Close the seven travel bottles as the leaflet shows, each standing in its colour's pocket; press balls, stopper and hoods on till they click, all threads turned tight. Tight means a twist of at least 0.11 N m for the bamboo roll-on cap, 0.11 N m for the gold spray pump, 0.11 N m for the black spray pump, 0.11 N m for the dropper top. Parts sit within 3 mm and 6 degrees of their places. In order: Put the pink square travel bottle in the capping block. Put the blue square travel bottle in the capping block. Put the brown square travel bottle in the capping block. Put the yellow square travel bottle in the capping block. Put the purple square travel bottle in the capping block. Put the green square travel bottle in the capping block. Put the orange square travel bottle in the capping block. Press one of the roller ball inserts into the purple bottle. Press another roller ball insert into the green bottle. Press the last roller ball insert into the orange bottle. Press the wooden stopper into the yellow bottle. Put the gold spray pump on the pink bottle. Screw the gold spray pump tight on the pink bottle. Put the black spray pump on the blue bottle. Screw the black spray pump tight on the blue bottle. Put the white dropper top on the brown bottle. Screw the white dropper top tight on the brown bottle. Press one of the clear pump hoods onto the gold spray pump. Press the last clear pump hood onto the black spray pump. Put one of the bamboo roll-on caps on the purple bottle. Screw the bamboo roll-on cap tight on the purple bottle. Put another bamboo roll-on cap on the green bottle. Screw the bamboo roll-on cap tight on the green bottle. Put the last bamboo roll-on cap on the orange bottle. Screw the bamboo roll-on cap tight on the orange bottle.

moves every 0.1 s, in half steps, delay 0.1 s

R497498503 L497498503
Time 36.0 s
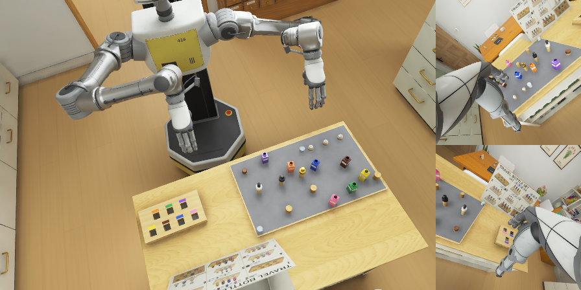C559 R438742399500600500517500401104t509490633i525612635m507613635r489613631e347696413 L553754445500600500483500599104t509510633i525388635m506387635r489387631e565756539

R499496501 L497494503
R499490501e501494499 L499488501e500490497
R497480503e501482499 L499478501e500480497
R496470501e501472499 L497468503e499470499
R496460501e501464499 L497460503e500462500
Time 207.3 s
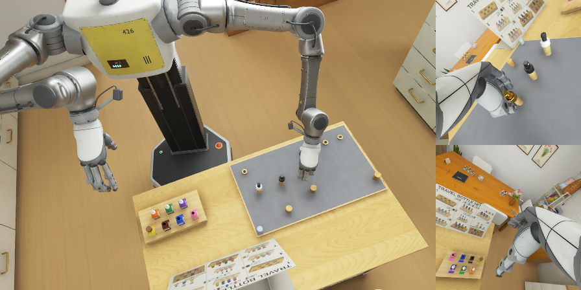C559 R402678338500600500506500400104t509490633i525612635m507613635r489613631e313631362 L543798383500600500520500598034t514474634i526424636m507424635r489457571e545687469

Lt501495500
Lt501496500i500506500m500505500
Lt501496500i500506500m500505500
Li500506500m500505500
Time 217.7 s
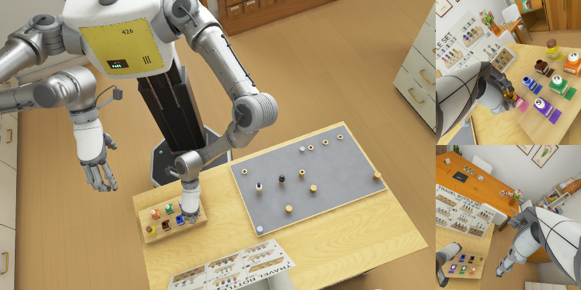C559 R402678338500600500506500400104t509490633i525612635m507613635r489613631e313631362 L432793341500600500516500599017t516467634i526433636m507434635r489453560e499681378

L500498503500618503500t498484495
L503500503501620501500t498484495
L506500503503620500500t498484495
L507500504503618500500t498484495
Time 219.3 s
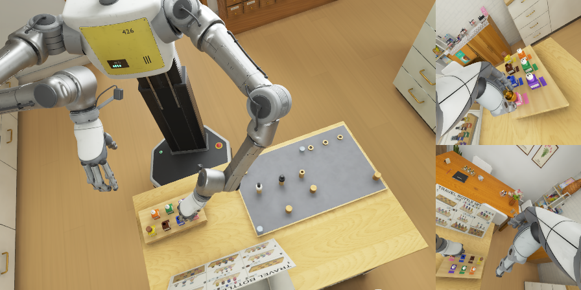C559 R402678338500600500505500400104t509490633i525612635m507613635r489613631e313630362 L432793342500600501580500560028t515472634i526428636m507428635r489453560e507681383

L504498502497382497500r500503507e476532492
L507500507500382497500r500501505
L504500507500382497500r500500503e449558487
L500500506499382496500i500500499r500500503e434558482
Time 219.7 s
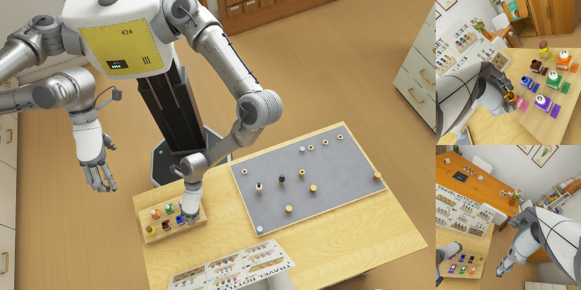C559 R402678338500600500506500400104t509490633i525612635m507613635r489613631e313631362 L432792341498600501509499600028t515471634i526427636m507428635r489456568e501683379

L496500504499384496500t500499500i500503499m500501500r500501503
L494498503500394494500t501496500i500506500m500504500e435556490
L496498504502410496500t501495500i500504500m500505500r500500501
L496496504500442497500i500505500m500505500
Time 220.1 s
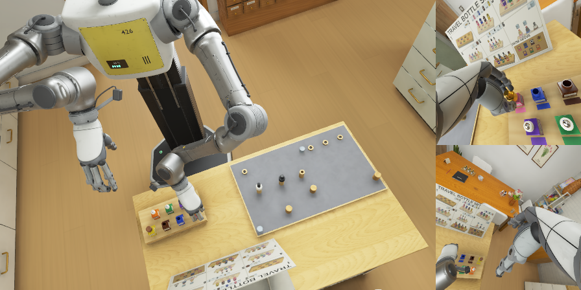C559 R402678338500600500506500400104t509490633i525612635m507613635r489613631e313631362 L433793342498600500434499575024t515470634i526430635m507429635r489457571e489695377

L498498504500474497500t500501500i500501500m500505500
L500498503m500505500
Lm500505500
L499498501499500499500t501493499i499504499m500501499
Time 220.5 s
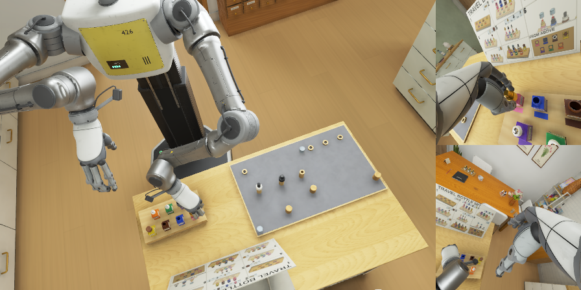C559 R402678338500600500506500400104t509490633i525612635m507613635r489613631e313631362 L433793342499600500417499555020t515470634i526432636m507435636r489457571e485699377

L499498501t501487497i499506498m500502498r500500497
L499498501500510500500t501489497
L500498500500536500500t501489497m500504498r500500497e513478496
L500498500500566500500t501489497i499507498m500505498r500500497
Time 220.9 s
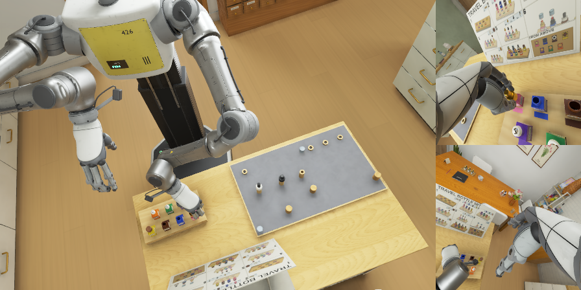C559 R402678338500600500506500400104t509490633i525612635m507613635r489613631e313631362 L432793342500600500418500557017t516468634i526433635m507436635r489457569e485699377

L501498501500594500500t501487497i499508498m500505498r500500497e545450501
L501498501500610500500t501485496i498509498m500506498r500500497
L500498503500618503500t501484495i498510497m499506497r500499497e559442510
L499500501500618503500t501484495r500499497
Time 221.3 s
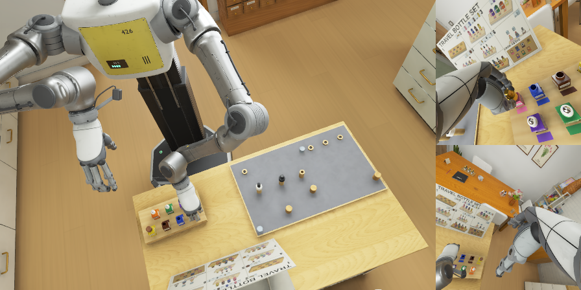C559 R402678338500600500506500400104t509490633i525612635m507613635r489613631e313630362 L432793341501600500465500594016t516467634i526433636m507436635r489457565e493690377

L499498501500618503500t501484495r500499497e550452516
L500498503501618501500t501484495m500505498
L498498504501618501500t501484495r500499498
L501498504501618501500t501484495
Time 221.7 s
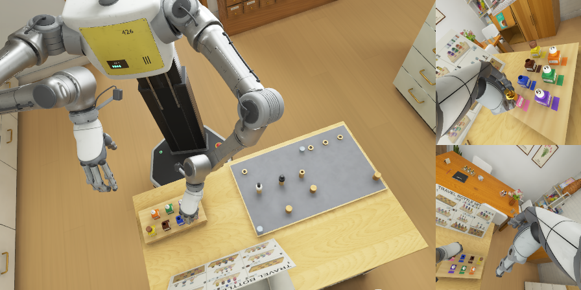C559 R402678338500600500506500400104t509490633i525612635m507613635r489613631e313631362 L432793341500600500546500589015t516467634i525433636m506437634r489455562e503680380

L504500504501618501500t501484496r500498499
L506500503503618500500t501484496
L504500502503618500500t501484495
L500500503503612500500t500490497i499507498m500503499
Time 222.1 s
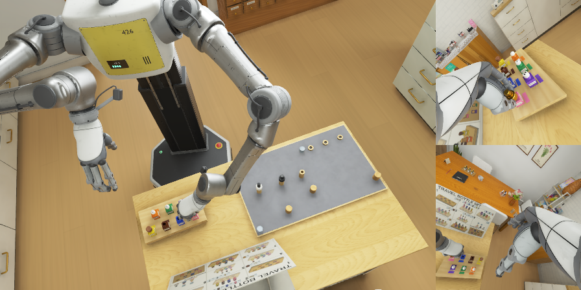C559 R402678338500600500505500400104t509490633i525612635m507613635r489613631e313631362 L432793342501600499597499525016t516467634i526433636m506437635r489453560e508686385

L499500501503598500500t500498500i500502500m500501500
L499500501503566500500t500501500i500499500m500499500r500501500
L499500501503506500500
L500498503501448499500t500500499i500499500m500499500
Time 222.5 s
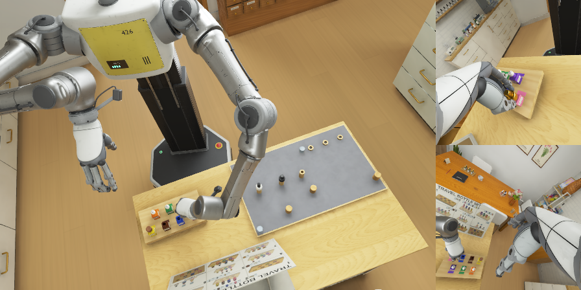C559 R402678338500600500506500400104t509490633i525612635m507613635r489613631e313631362 L432793341500600500592500460018t515468635i526432636m506436635r489453560e498691380

L501498504500408500500t500501500i500499500m500499500
L501498504499390501500t499503500i500496500m500496500
L498498504499382501500t499504500i500496500m500495500
L494494503499382501500
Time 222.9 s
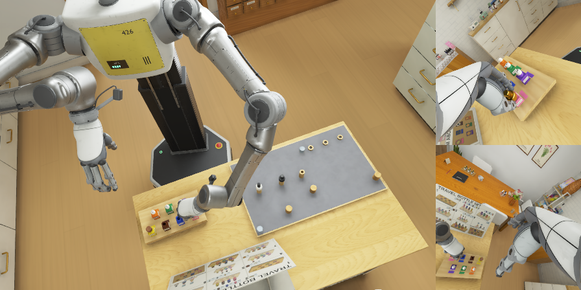C559 R402678338500600500506500400104t509490633i525612635m507613635r489613631e313631362 L433794342501600501599499512022t515470634i526430636m506434635r489454560e507689386

L493494501499382501500t500500499m500499500
L496494498499382501500t500499500m500498500r500501505e459466462
L500498500497380500500t500499500m500498500r500501506e465512481
L504500504499382496500r500501506
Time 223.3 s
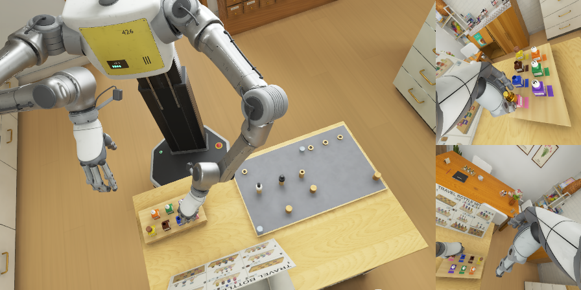C559 R402678338500600500505500400104t509490633i525612635m507613635r489613631e313631362 L431793341498600501557500582028t515472634i526427636m506430635r489454561e504679380

L504500507499382496500t500499500r500501504e451554486
L501498507499382496500e440556483
L497498506500384497500r500501502
L496498504500388497500t500498500i500505499m501502500r500501503e432560489
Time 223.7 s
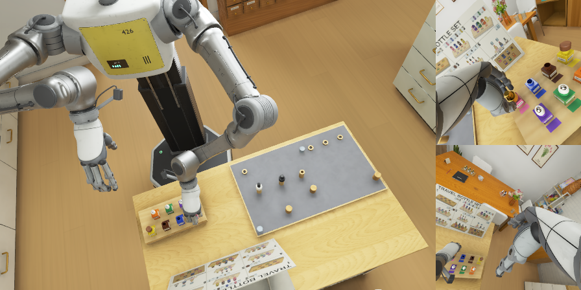C559 R402678338500600500506500400104t509490633i525612635m507613635r489613631e313631362 L433793341498600500477499597028t515472634i526427636m506428635r489456568e496688378

L497500506500402494500t501496500i500507499m501504500
L498498504500424494500t501496500m500504500
L498498504500458497500t501496500i500504500m500504500
Lt500501500i500499500m500504500
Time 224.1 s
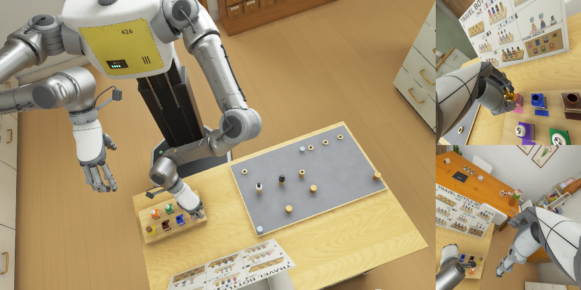C559 R402678338500600500506500400104t509490633i525612635m507613635r489613631e313630362 L432793342499600500421499561021t515469634i526432635m507432635r489457571e486698378

Lm500504500
Lt500495499i499502499m500501499
L499498501500506500500t501488498i499506499m500502499r500499498e496490493
L499498501500532500500t501490498i499505499r500500497
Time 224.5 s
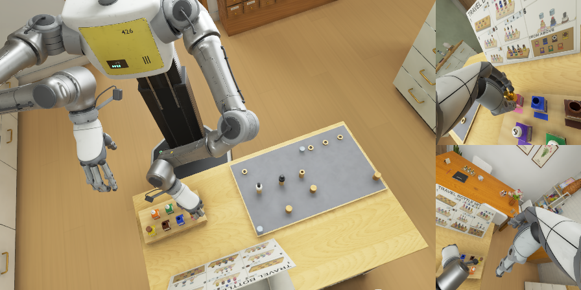C559 R402678338500600500506500400104t509490633i525612635m507613635r489613631e313630362 L432793342499600500417500556020t515470634i526432635m507434635r489457571e485699378

L500498500499564499500t501491498m500503499r500500497
L501500501500592500500t501490497i499506498m499504498r500500497e547456503
L501500501500608500500t501489497i499507498m499505498r500500497e554444504
L500500503500616500500t501487496i499507498m500505498r500500497e558440509
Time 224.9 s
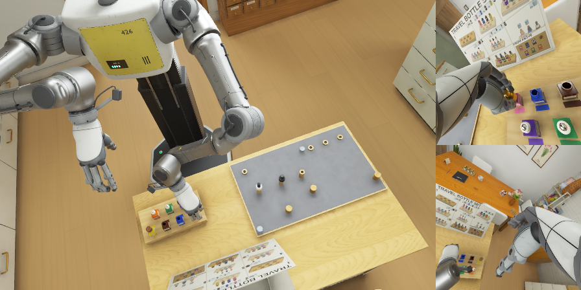C559 R402678338500600500506500400104t509490633i525612635m507613635r489613631e313631362 L432793341500600500445500583017t516467634i525433635m507434635r489457567e490693377

L500498503500618503500t501485496i499508498m500506498r500499497
L500498500500618503500t501484495i499509497m500507497r500499497e555452517
L500500503501620501500t501484495r500499497
L500500503501620501500t501484495
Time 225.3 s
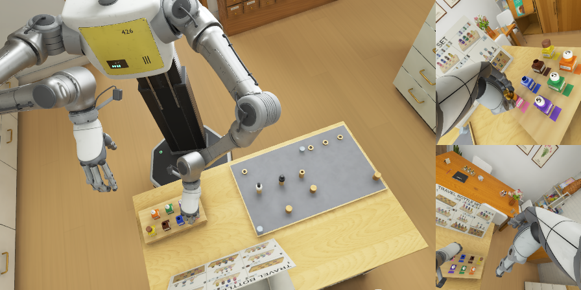C559 R402678338500600500506500400104t509490633i525612635m507613635r489613631e313631362 L432793341500600499524500597016t516467634i526434635m507435635r489456563e501682379

L501500504501618501500t501484495r500499498
L504500504501618501500t501484495r500498499
L506500503503618500500t501484495
L506500503503616500500t501484495
